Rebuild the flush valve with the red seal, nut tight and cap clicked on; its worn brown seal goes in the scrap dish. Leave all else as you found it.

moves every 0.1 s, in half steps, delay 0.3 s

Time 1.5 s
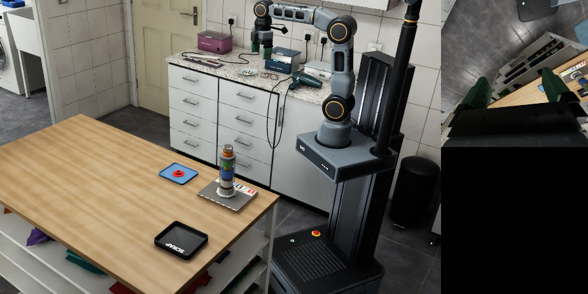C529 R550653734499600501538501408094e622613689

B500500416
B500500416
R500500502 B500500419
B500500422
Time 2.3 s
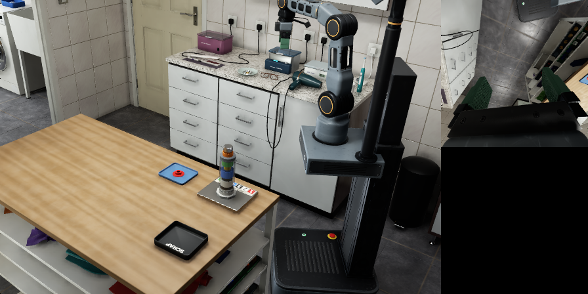C529 R581653772500600501491501400094e623613699

R498500498 B500500454
B500500462
B500500473
B500500482
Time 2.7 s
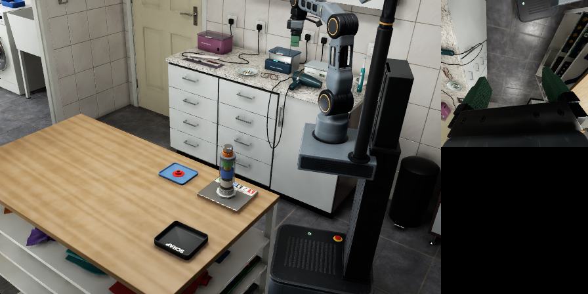C529 R594653781500600501476501403094e625613702

B500500491
R498500500
hold
hold
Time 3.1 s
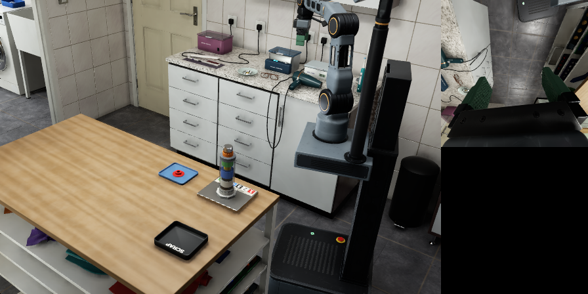C529 R603653785500600501467501406094e626613704

hold
B502500498
B510500488
B524499471
B538498453
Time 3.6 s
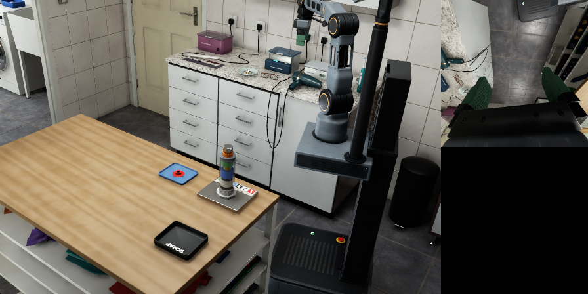C529 R603653785500600501467501406094e626613704

R495502503 B550497440
B555497435
R502500500 B557497433
B554497437
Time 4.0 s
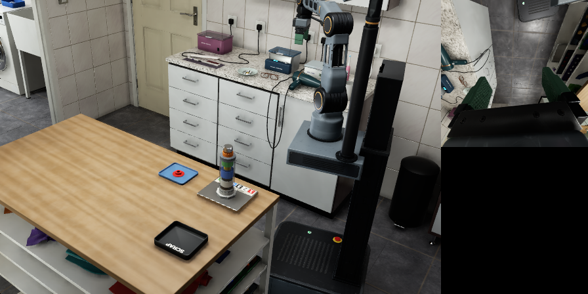C529 R602653790500600501460501408094e619613708

B547497445
B535498459
B520499478
R503498496 B507500496
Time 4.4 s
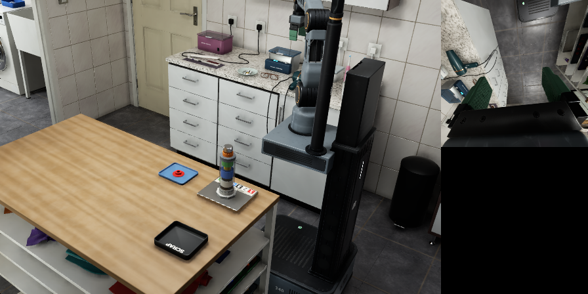C529 R600653806500600501443501418094e602613722

B502500507
B502500515
B505500523
R498500502 B507500531
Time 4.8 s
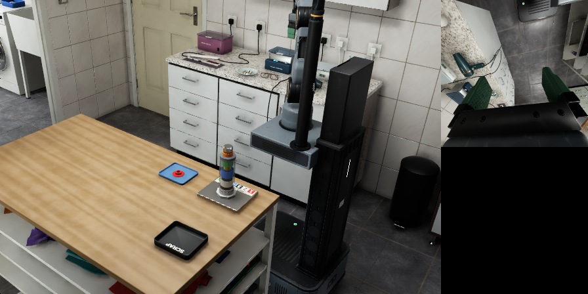C529 R600653813500600501437501423094e595613729

B509500538
B511500545
R498500500 B513500552
B514500559
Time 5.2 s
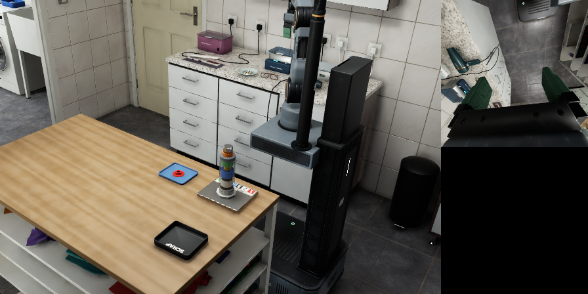C529 R593653814500600501441501419094e593613729

R498500500 B515501565
B517501571
B518501575
B519501579
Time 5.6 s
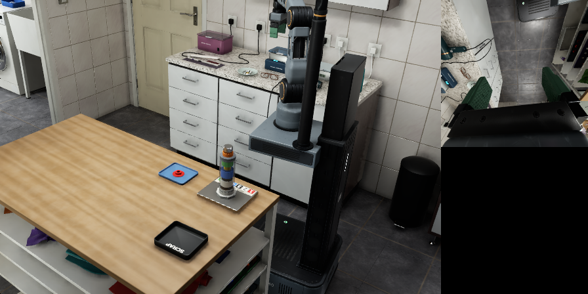C529 R574653814500600501454501411094e586613730

B519501583
B520501586
R498500500 B521502588
B521502589
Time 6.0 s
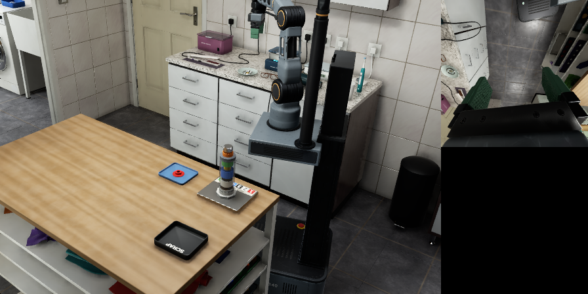C529 R547653809500600501473501404094e576613730

B521502589
B521502587
B521502587
B520502584
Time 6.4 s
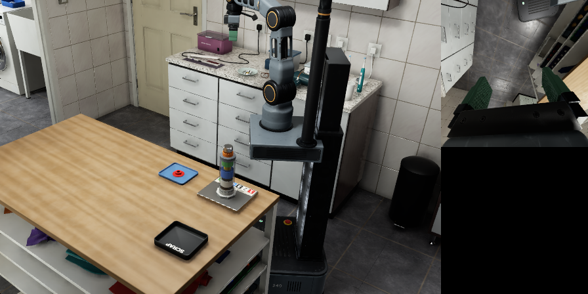C529 R517653795500600501498501400094e565613726

B519502581
B518502577
B517502572
R502500500 B516502567
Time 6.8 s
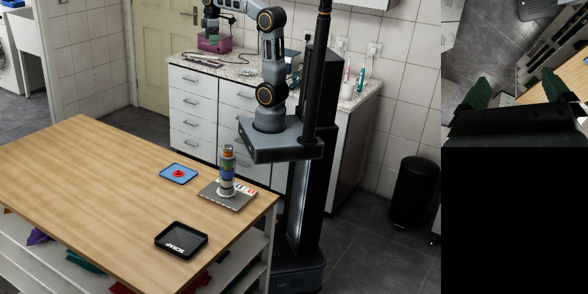C529 R492653775500600501523501403094e555613720

B515501561
B514501555
B512501549
B510501542
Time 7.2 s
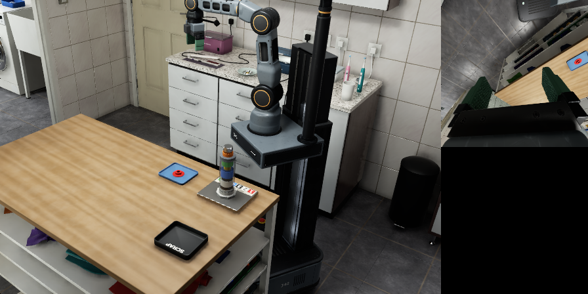C529 R474653753499600501543501410094e549613713

R502500502 B508501535
B507501528
B505501520
B503501511
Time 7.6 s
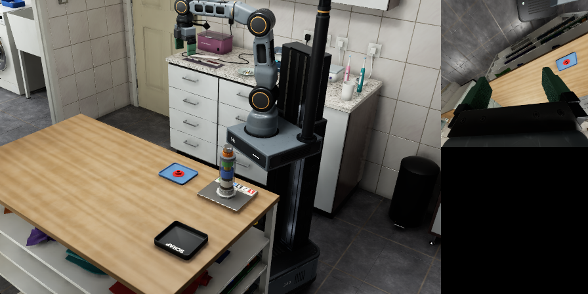C529 R466653736499600501556501417094e545613707

hold
hold
R511504484500502500500 B500500500
R525508461498504500497
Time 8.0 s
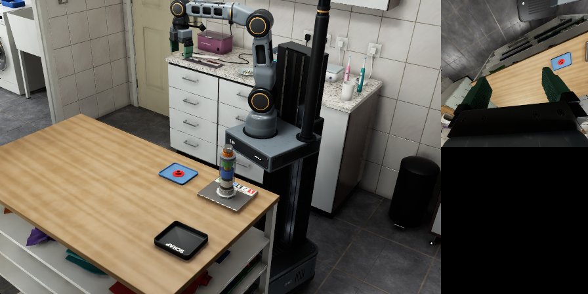C529 R462653728499600501561501421094e543613705

R543512438498506500500
R553514424500508500495
R561516413500508498500
R562518407500508498500
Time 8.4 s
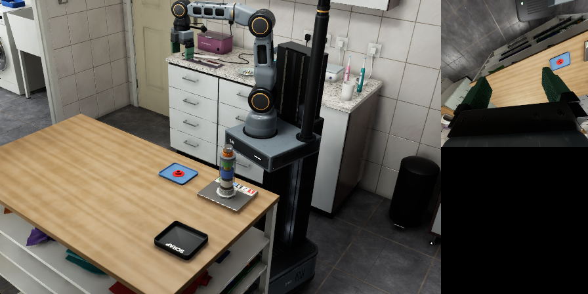C529 R465654725499600500560500420094e546612704

R562520407500510500500
R561518409498510500497
R563518409498508500500
R561518409498508498500
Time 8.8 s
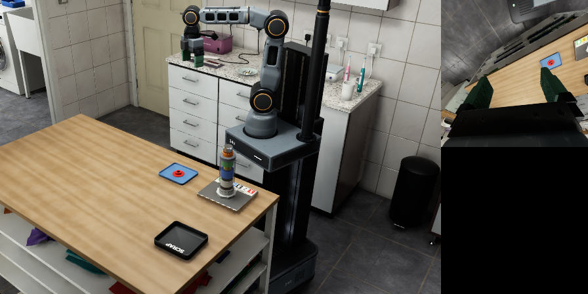C529 R477658707500600501555501417089e561613702

R562518407498510498500
R562518407500510500496
R562520407500510500500
R562520407498508500500
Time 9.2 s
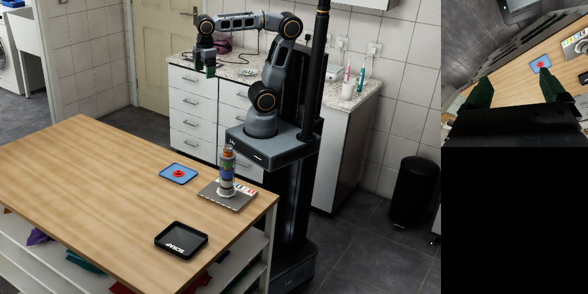C529 R490662688499600500550501413086e573615707

R562518407498508498500
R562518407498510498496
R562520407498510500500
R562520405500510500500
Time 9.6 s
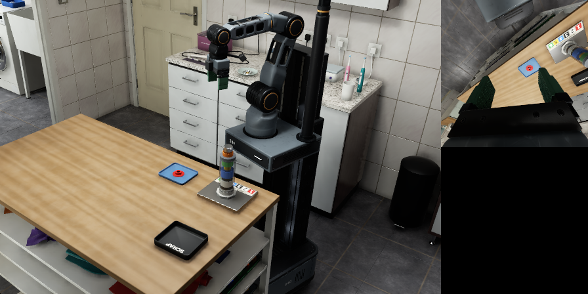C529 R504666669499600500544501410082e573617717

R562520405500508500500
R562520405498508498496
R562520405498510498500
R562518407498510500500
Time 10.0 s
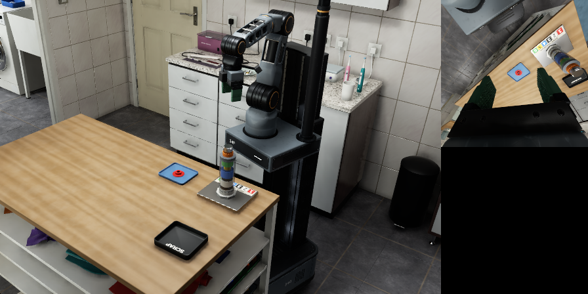C529 R517670650499600501537501407078e563615720

R562518407498510500500
R562520407498510500497
R560520408500508500500
R555518414498508500500
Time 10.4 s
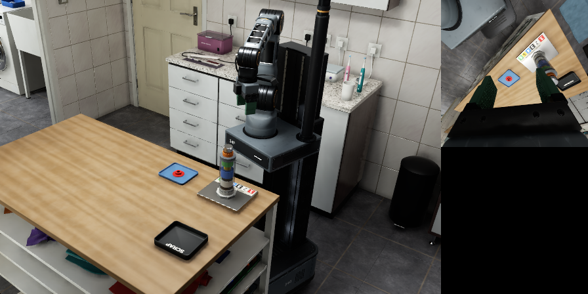C529 R530674631499600501531501405074e554613711

R543514434498506498500
R530510454498504498500
R514504476
hold
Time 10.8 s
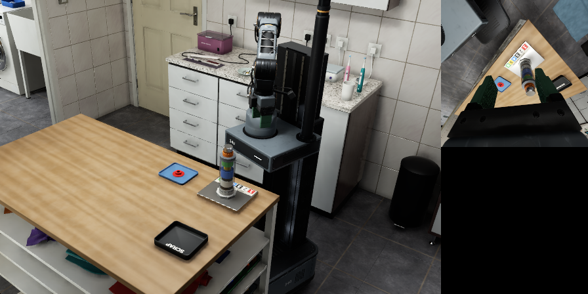C529 R543678613499600500525501403071e551612695

hold
hold
hold
R482506497500506500497
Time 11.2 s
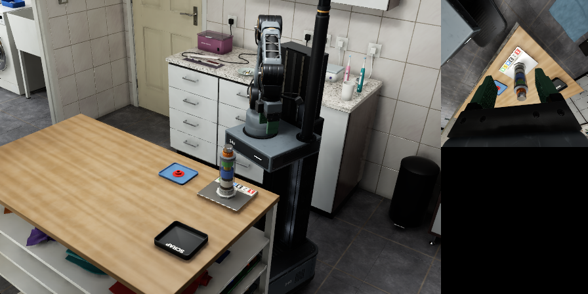C529 R547679607500600500523500403071e551613690

R463512492502514500493
R439520486502522500500
R422524481500528500489
R412528482500534502500
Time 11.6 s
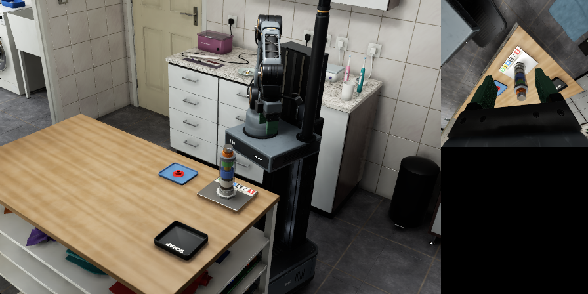C529 R546680607500600500522500402071e551613689

R410528479500534502494
R414528480500532502500
R420524483500530500500
R437518488500524500500
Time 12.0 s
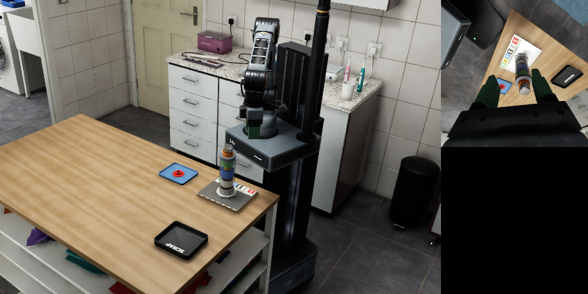C529 R531684603500600500502500400060e547615683

R459512491498516502500
R481506495
R494502499500502500500
R500500500
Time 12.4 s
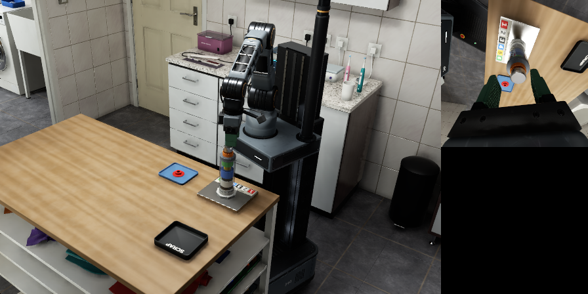C529 R514690599501600501481501402056e542618675

hold
hold
hold
R500514500
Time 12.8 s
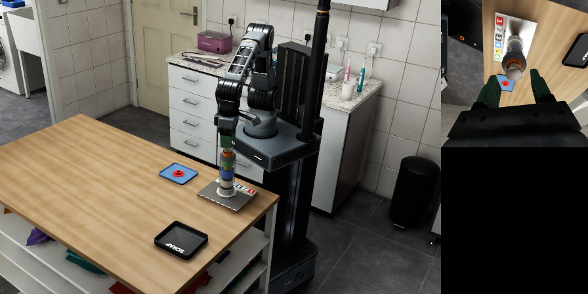C529 R512690599500600500478500403056e541618674

R502526502
R502532502
R502526500500500502460
R500516500500500502460
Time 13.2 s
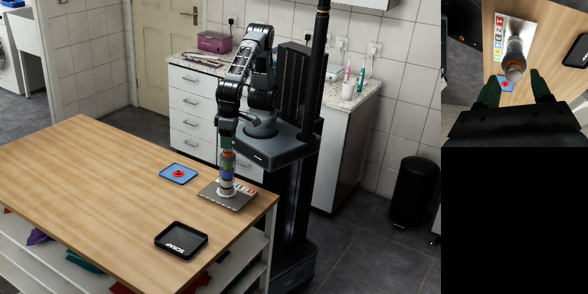C529 R512692599500600500478500403056e541618674

R500508500500500500460
hold
R500500500500500500460
R500500500500500500461
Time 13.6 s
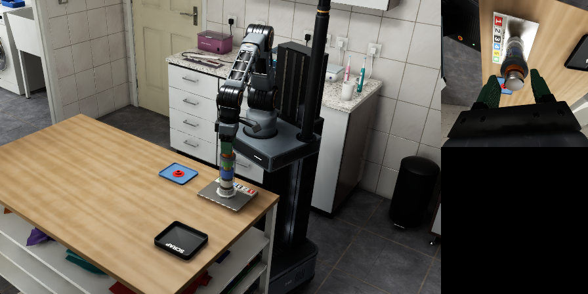C529 R512697599499600500478500402053e540619673

hold
hold
hold
hold
